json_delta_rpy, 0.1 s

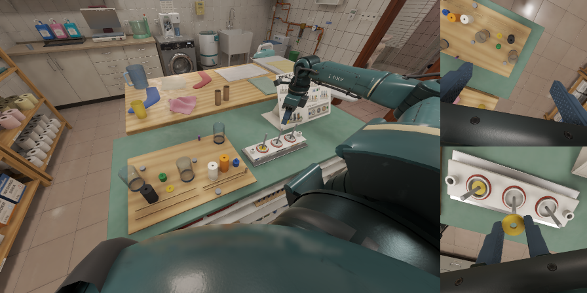R 372 -576 184, 0 1 -100, 34 -94 0, 29. L 416 28 569, 0 0 -100, 0 100 0, 110. Base. Head -34 46. Camera 96 -46 561, 57 -39 -72, -57 -82 0

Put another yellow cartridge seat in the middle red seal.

{"right": {"position": {"x": 0.1, "y": -0.8, "z": -9.0}, "grip": 0.25}}
